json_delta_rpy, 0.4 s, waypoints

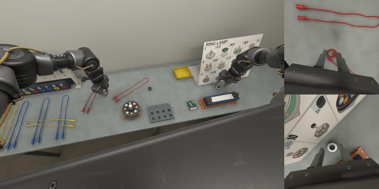R 444 -689 841, 7 -5 -100, -56 -83 0, 48. L 560 110 883, 0 0 -100, 83 -56 0, 32. Base. Head -15 60. Camera 115 -17 1543, 48 -13 -87, -26 -97 0

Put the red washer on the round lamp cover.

{"right": {"position": {"x": -0.2, "y": -0.1, "z": 0.1}}, "left": {"position": {"x": -110.5, "y": -112.9, "z": 25.8}, "rotation": {"roll": 0.0, "pitch": 0.1, "yaw": 0.0}, "grip": 0.27}, "base": {"forward": 0.2, "left": 0.0, "turn_left": 0.0}}
